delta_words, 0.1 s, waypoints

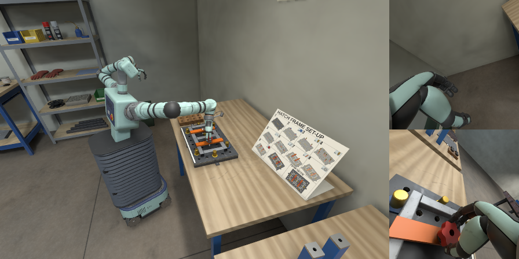R 58 699 971, 0 100 2, -24 2 -97, 31, tips 2 16 103, 20 59 105, 3 61 105. L -508 525 1710, -1 100 -1, -58 -1 -81, 45, tips 12 -10 105, 18 -68 105, 4 -68 105. Base. Camera 762, -3 54 84, 100 5 0

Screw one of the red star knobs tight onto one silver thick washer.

R right 1 up 1 away 1 cw 22 close 16t520530491i497482494m500489496 L down 1 away 1 tipaway 0 open 1t500501500i500500501m500501500 B500500500
